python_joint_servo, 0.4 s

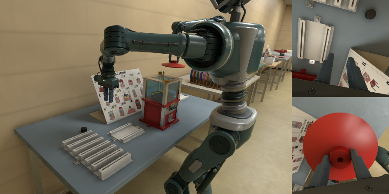R joints 122 44 -113 114 -70 81 112, 407 -175 1081, 1 1 -100, -76 -66 -1, 40. L joints 94 50 -114 89 94 -68 -52, 497 295 901, 0 -2 -100, 100 0 0, 26. Torso joints 436. Base. Camera -232 909 1255, 58 -74 -33, -77 -63 6
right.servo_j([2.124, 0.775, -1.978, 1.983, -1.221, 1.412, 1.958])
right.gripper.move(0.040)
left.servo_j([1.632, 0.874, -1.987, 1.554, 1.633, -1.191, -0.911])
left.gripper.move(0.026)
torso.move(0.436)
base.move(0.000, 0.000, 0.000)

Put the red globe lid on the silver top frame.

right.servo_j([2.133, 0.488, -1.850, 1.945, -1.109, 1.402, 1.971])
right.gripper.move(0.030)
left.servo_j([1.633, 0.875, -1.987, 1.555, 1.633, -1.191, -0.911])
